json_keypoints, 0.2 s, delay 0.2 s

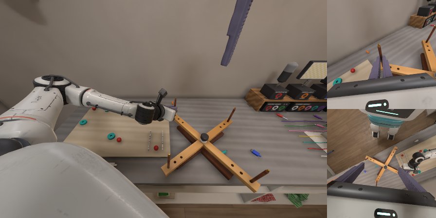R 372 7 474, 0 0 -100, 0 100 0, 128. L 553 273 140, 86 3 -50, 4 -100 1, 8. Base. Head 36 40. Camera 139 49 528, 62 44 -64, 58 -81 0
{"right": {"points": [372.3, 7.4, 593.9, 372.4, -66.6, 473.9, 372.4, 81.4, 473.9]}, "left": {"points": [449.6, 269.6, 200.2, 553.8, 259.1, 139.9, 552.6, 287.6, 139.7]}, "base": [0.0, 0.0, 0.000], "head": [0.620, 0.700]}

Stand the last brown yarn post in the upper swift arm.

{"right": {"points": [372.3, 7.4, 593.9, 372.3, -66.6, 473.9, 372.3, 81.4, 473.9]}, "left": {"points": [455.8, 268.6, 191.6, 559.8, 262.2, 131.2, 559.1, 282.7, 131.4]}, "base": [0.1, 0.0, 0.000]}
